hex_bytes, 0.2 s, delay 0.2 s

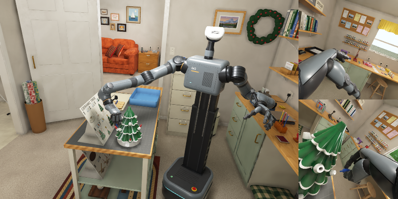R -177 663 1060, 7 97 -22, 66 -21 -72, 0, tips 17 35 123, 25 59 124, 6 44 65, -13 41 58. L 606 498 898, -75 46 -48, -43 22 88, 96, tips 17 13 122, 29 -106 123, 6 -107 125, -18 -107 121. Base. Camera 836, 2 41 91, 100 -5 0

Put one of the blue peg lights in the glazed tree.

8197DE82E7CA80182FFFF800800800800800800800800800800800800800800800800800800000800800800800800800800800800800800800800800800
